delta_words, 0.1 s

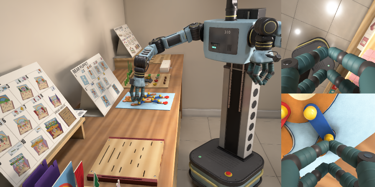R -62 521 1237, -19 98 -10, 47 0 -88, 0, tips 18 -4 131, 19 7 131, -19 6 130, -19 -5 130. L 475 339 922, 0 100 0, -98 0 -20, 0, tips 19 7 130, 19 -6 131, -19 -8 131, -19 5 130. Base. Camera 1343, -3 37 93, 100 7 0

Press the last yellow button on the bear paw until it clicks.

R up 1 tipaway 0t500505498i500490495m500492497r500508497 L right 0t500498499i500503498m500503499r500496498
